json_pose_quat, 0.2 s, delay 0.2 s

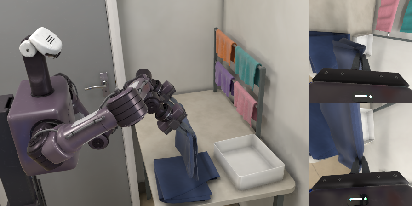R 562 -37 314, 67 -1 -75, 74 -2 67, 7. L 567 173 314, 67 -1 -75, 75 -2 67, 7. Base. Camera 281 -1178 1081, 12 87 -47, 98 -17 -7
{"right": {"position": [0.562, -0.037, 0.314], "rotation": [0.253, 0.667, 0.654, 0.252], "gripper": 0.007}, "left": {"position": [0.567, 0.173, 0.314], "rotation": [0.254, 0.668, 0.653, 0.250], "gripper": 0.007}, "base": [0.000, 0.000, 0.000]}

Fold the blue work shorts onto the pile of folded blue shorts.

{"right": {"position": [0.563, -0.034, 0.313], "rotation": [0.254, 0.666, 0.654, 0.251], "gripper": 0.006}, "left": {"position": [0.568, 0.176, 0.313], "rotation": [0.256, 0.667, 0.653, 0.250], "gripper": 0.000}, "base": [0.000, 0.000, 0.001]}
